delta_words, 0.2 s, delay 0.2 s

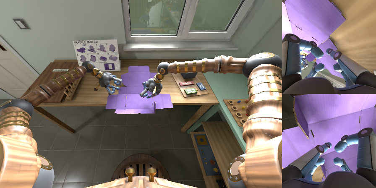R 58 686 506, -31 95 -7, -54 -11 83, 15, tips 0 0 179, 34 0 132, 0 34 132, -34 0 132. L -202 687 596, 58 81 2, -81 58 8, 15, tips 0 0 179, 34 0 132, 0 -34 133, -34 0 132. Base. Head 0 52. Camera 1562, 0 79 61, 100 0 0

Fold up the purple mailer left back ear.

R left 2 down 44 away 1 tipaway 0 open 1t500500500i500500500m500500501r500500500 L left 10 down 34 away 42 tipaway 5 cw 8 tipright 2 open 1t500501500i500500501m500500499r500500500 B500500500 E499500
